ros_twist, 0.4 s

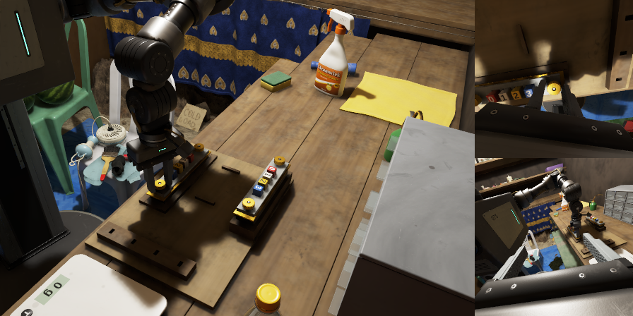R 364 -262 332, -4 98 -20, 100 3 -2, 110. L 490 134 62, 0 0 -100, -17 -98 0, 32. Camera 1031 -273 655, -49 62 -61, 76 65 5

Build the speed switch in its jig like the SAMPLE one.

right_twist: {linear: {x: 0.000, y: 0.000, z: 0.000}, angular: {x: 0.00, y: 0.00, z: 0.00}}
right_gripper: {position: 0.110}
left_twist: {linear: {x: 0.001, y: 0.000, z: 0.001}, angular: {x: 0.00, y: 0.01, z: 2.08}}
left_gripper: {position: 0.032}
